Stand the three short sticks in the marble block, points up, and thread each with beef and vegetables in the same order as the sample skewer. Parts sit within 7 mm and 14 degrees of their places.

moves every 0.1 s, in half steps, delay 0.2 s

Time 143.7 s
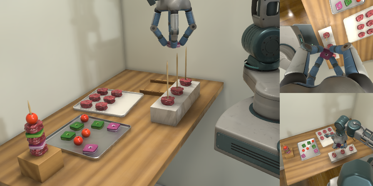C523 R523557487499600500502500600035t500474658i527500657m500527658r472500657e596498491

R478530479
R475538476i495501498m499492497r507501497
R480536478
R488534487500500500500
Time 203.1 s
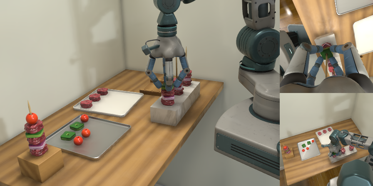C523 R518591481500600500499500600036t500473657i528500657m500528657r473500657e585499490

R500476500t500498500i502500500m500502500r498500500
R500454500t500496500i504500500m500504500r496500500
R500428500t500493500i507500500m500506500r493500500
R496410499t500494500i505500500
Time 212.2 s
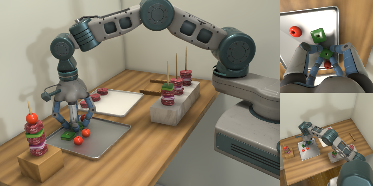C523 R441619472500600500482500598038t500472658i528500658m500528658r472500659e510534477

Rt500504498i492500497m500493497r508500497
R500498500i493500497
R500474500
R502446501
R516420506i494500498e527466507
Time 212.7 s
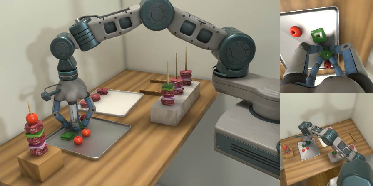C523 R441618472500600500482500598036t500472657i527500657m500528657r473500658e510534477

R532408512e543458514
R558416524
R578432531500502500500
R590444536
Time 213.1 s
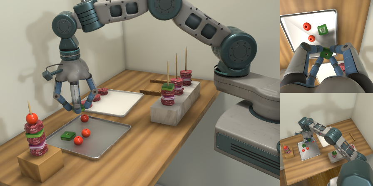C523 R448599474499600500482500598036t500472657i527500657m500528657r473500658e519524480

R595450537499504498500
R596452537
R596452537
R596452537499502498500
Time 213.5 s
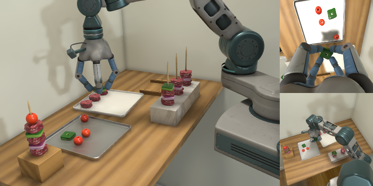C523 R467587482499600500484499599036t500472657i527500657m500528657r473500658e539512486

R595452537499504498500
R595452537
R594452535499502498500
R594454535499502496500
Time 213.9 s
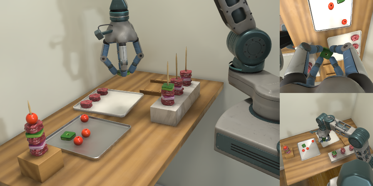C523 R484578489499600500486499599036t500472657i527500657m500528657r473500658e554505489

R593456538499504496500
R593460538
R592460536499502498500
R592464536499502498500
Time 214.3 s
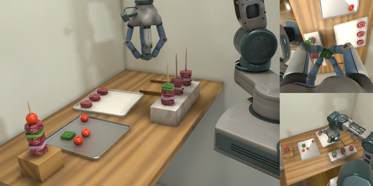C523 R507567498499600500488500599036t500472657i527500657m500528657r473500658e579499492

R590468536499504498500
R590476534
R583482532
R553490519
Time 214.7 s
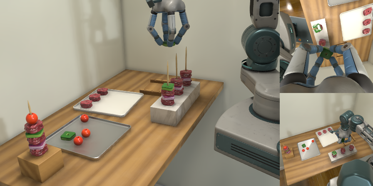C523 R526560505499600500490500599036t500472657i527500657m500528657r473500658e597498491

R519498508
hold
hold
hold
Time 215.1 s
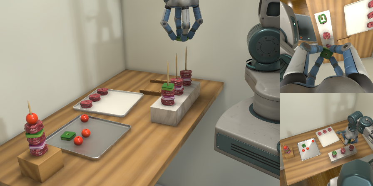C523 R533558508500600500490500599036t500472657i527500657m500528657r473500658e603498490

R491514488
R480526478
R474532474
R477534475
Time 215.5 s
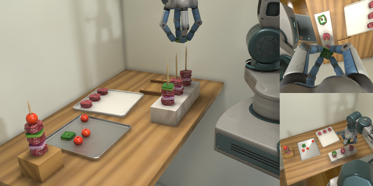C523 R531561505500600500490500599036t500472657i527500657m500528657r473500658e601498491

R485534483
R494532493
R500530500
R502534499
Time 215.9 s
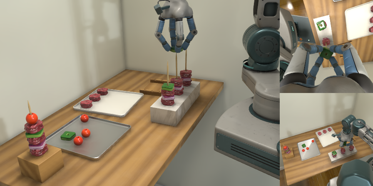C523 R527567502500600500490500599036t500472657i527500657m500528657r473500658e598498491

R502550499
R502568501
R502578501
R504576501
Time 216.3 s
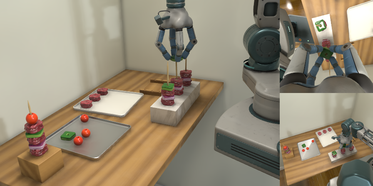C523 R527576502500600500490500599036t500472657i527500657m500528657r473500658e598498491

R502562499
R502544499
R502524499
hold
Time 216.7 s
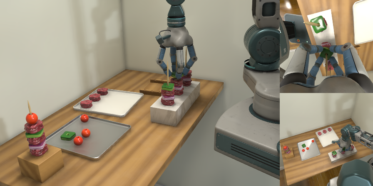C523 R528591502500600500490500599036t500472657i527500657m500528657r473500658e594498492

hold
hold
R498498501t500503500i495500499m500496499r506500498
R498492501t500501500i498500500m500499500r502500500
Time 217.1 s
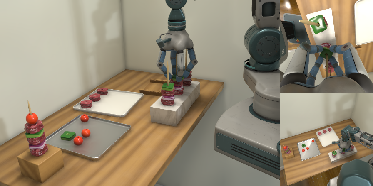C523 R528592502500600500490500599036t500472657i527500657m500528657r473500658e594498492

R500472500t500499500i501500500m500501500r499500500
R502450499t500497500i503500500m500503500r497500500
R500422500t500496499i503500499r497500499
R496404499500502500500m500502500
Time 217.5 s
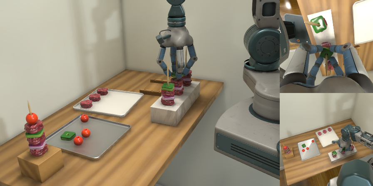C523 R528585502500600500490500599040t500471658i529500658m500529658r471500658e596498492

R479408491500504500500t500499500i502500500r497500500
R460430480499508498500m500501500r498500500
R431474466499512498500
R412514457499514498500m500501500
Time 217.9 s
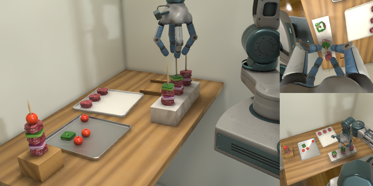C523 R524567500499600500493500600044t500468657i531500657m500531658r468500658e596498491

R405536453501514498500t500499500e403508501
R405542453500514500500e404514498
R407544452501514502500
R405546453501516502500
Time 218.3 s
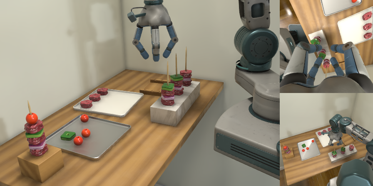C523 R505571491501600500503500600045t500468657i532500658m500532658r468500658e576500491

R405548453501516502500
R407548454501514502500
R407548454501514502500
R407550454501514502500
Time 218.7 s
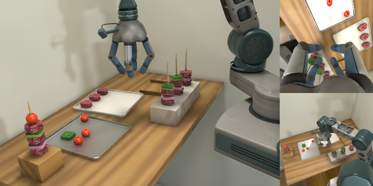C523 R485581481501600500514500599046t500467657i532500658m500532658r468500658e555504487

R407550454499516502500
R408550456499516502500
R407550454501514502500
R407550454501514504500e414554465
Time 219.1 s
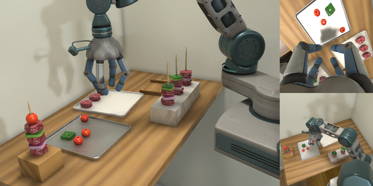C523 R468589472501600500524500597046t500467657i532500658m500532658r468500658e540510483

R407550454501514504500
R410550457501514502500
R419558459501514502500
R433562466501510502500
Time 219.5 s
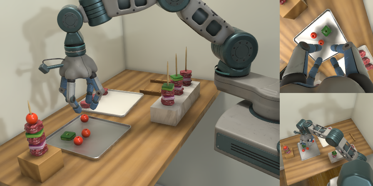C523 R447600461501600500535500594046t500467657i532500658m500532658r468500658e516524473

R462542481
R486518493
hold
R501502502
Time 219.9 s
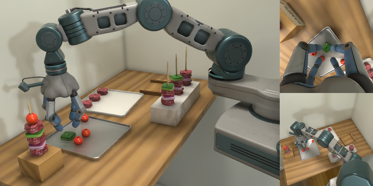C523 R437609456501600500539499592046t500467657i532500658m500532658r468500658e507532468

hold
R501510502t500502500i496500499m500496499r504500499
R501524502t500504499i493500498m500493498r507500498
R499536502500502500500t500501499i497500499m500497499r503500499
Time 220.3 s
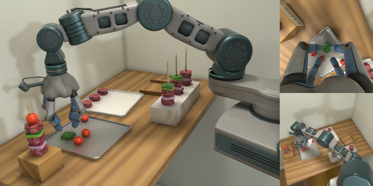C523 R437609457500600500539500592046t500467657i532500658m500532658r468500658e507532468

R498540501t500500501i502500501m500501501r499500501
R500536500t500499501m500503501r497500501
R502530499
R501520502i501500500
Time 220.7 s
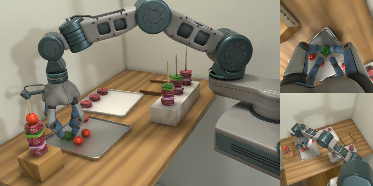C523 R437617457500600500540500592041t500469658i529500657m500529657r471500657e506535468

R500510500
R500504500
hold
hold
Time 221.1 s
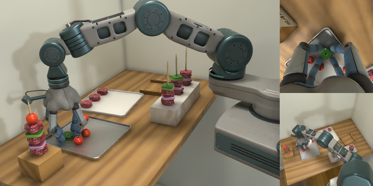C523 R437619457500600500540500592042t500469658i530500657m500530657r470500657e506535468

Rt500505500i495500500m500495500r505500500
hold
Rt500505500i495500500m500495500r505500500
Rt500501500i499500500m500498500r501500500
Rt500503498i495500498m500495498r505500498
Rt500505498i493500497m500494497r507500497
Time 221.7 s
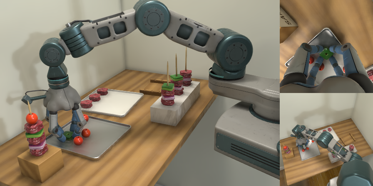C523 R437619457500600500540500592035t500473658i527500658m500527658r473500658e506535468

R510484506
R524450514t500504499
R547430529500502500500e553452529
R569434542500506500500
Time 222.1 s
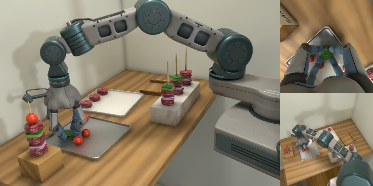C523 R439614458500600500540500592033t500474657i526500657m500526657r474500657e509532469

R581444549500506500500
R585446550499506498500
R585448550499506498500
R585448550499506498500
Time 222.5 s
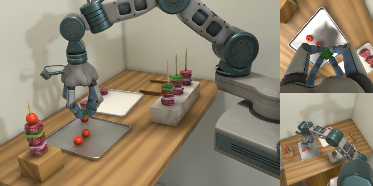C523 R455601468499600500544500590033t500474657i526500657m500526657r474500657e525519478

R585448550499506498500
R585448550499506498500
R585448550499506498500
R585446550499506498500
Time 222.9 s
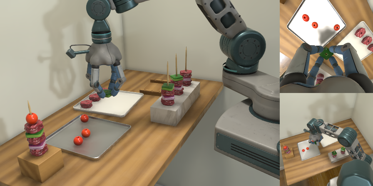C523 R473590479499600500548500588033t500474657i526500657m500526657r474500657e544509485

R585448550499506498500
R584448550499506498500
R586448552499506498500
R586448552499506498500
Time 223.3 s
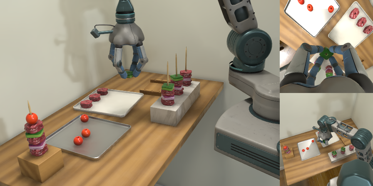C523 R489580488499600500551501586033t500474657i526500657m500526657r474500657e558503489

R585448550499506498500
R584450550499506498500
R584452550
R586456552501506496500
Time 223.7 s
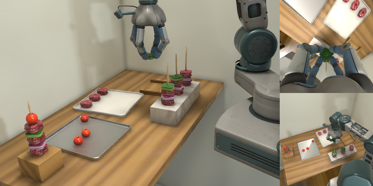C523 R507568498498600500555501584033t500474657i526500657m500526657r474500657e577499492

R586462552501506496500
R586468552499506498500
R586476552499506498500
R586486552499506498500
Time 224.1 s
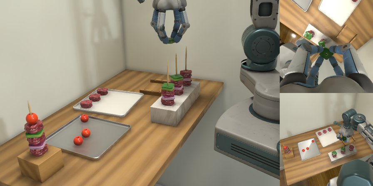C523 R527558511499600500558500581033t500474657i526500657m500526657r474500657e597498491

R584498550499506498500e555500490
R581512547500504500500e553500488
R561516536500504500500
R529512517
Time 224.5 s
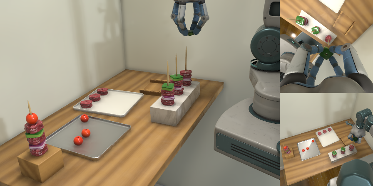C523 R545557522500600500561500579033t500474657i526500657m500526657r474500657e609498488

hold
hold
hold
R482512496
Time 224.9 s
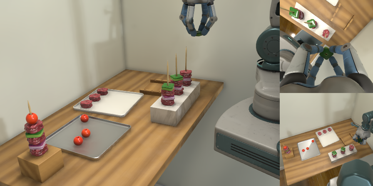C523 R549558524500600500562500578033t500474657i526500657m500526657r474500657e611498487

R465522493
R454528491
R456530491
R471532493
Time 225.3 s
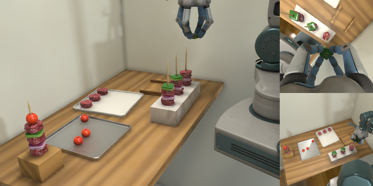C523 R544561523500600500562500578033t500474657i526500657m500526657r474500657e609498489

R484532496
R496532499
R498534501
R498550501
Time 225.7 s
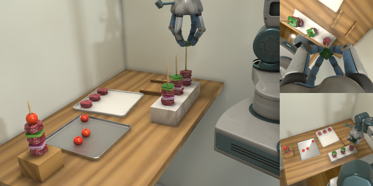C523 R539568522500600500562500578033t500474657i526500657m500526657r474500657e604498491

R499566502
R499578502
R499580502
R501566502
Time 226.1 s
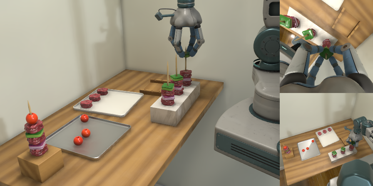C523 R538579522500600500562500578033t500474657i526500657m500526657r474500657e602498492

R501546502
R500526500
R500510500
hold
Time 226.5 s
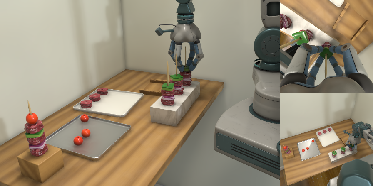C523 R538591522500600500562500578033t500474657i526500657m500526657r474500657e598499494

hold
hold
R500500500t500502499i497500499m500498499r503500499
R500494500t500501500i499500500m500501500r499500500
R500472500t500498500i502500500m500502500r498500500
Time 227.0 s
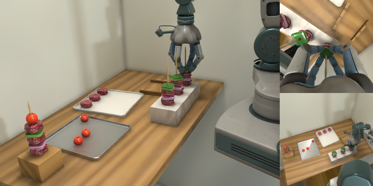C523 R538592522500600500562500578033t500474657i526500657m500526657r474500657e598499494

R500446500t500496500i504500500m500504500r496500500
R500420500t500493500i507500500m500506500r494500500
R496404501500498500500i505500500m500504500r495500500
R477412500499492498500t500497500r497500500
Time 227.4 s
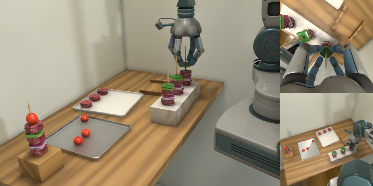C523 R538580522499600500562500578042t500470658i530500657m500530657r470500657e602498492

R453434502499486498500m500501500
R422478504499478498500
R404518504499474498500
R394542505500472500500
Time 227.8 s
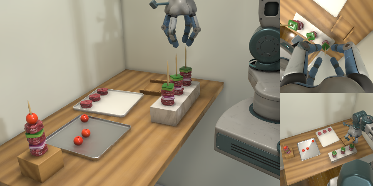C523 R529566523499600500554500584047t500467658i533500657m500533657r467500657e595498493

R394548505500470500500
R396550505500470500500e404526527
R396550505501470502500
R398552504501470502500
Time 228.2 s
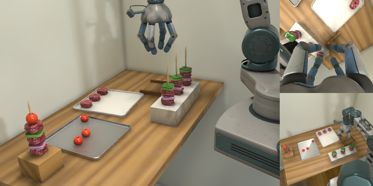C523 R507575524501600499535500593047t500467658i533500657m500533657r467500657e574502499

R397554502501470502500
R395556503501470502500
R398554504501470504500
R398554506503470503500
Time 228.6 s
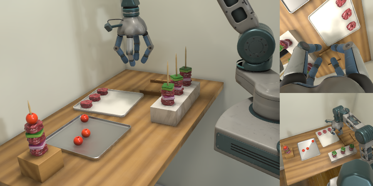C523 R485585525501600499514501599047t500467658i533500657m500533657r467500657e553510503

R398554506502470501500
R398554504501470502500
R400556504501472502500
R412562502501476502500
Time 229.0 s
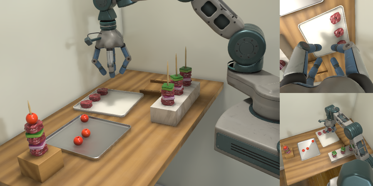C523 R464596526501600499492501600047t500467658i533500657m500533657r467500657e532522504

R426566503502480501500
R457546503
hold
hold
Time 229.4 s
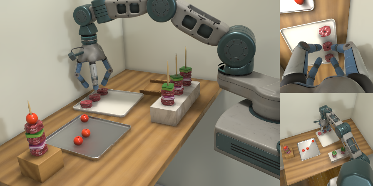C523 R450607526501600500479501598047t500467658i533500657m500533657r467500657e518533504

R500502500
hold
R500510500500502500500
R500524500500508500500
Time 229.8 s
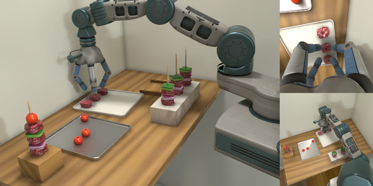C523 R449608526500600500479500598047t500467658i533500657m500533657r467500657e517535503

R500538500500510500500
R499542498500508500500e501520504
R502538499e501516504
R502530501e501512504
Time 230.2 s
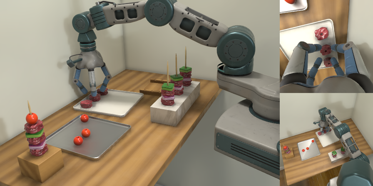C523 R449614526500600500484500599047t500467658i533500657m500533657r467500657e516537504

R500520500e501506502
hold
R500504500
hold
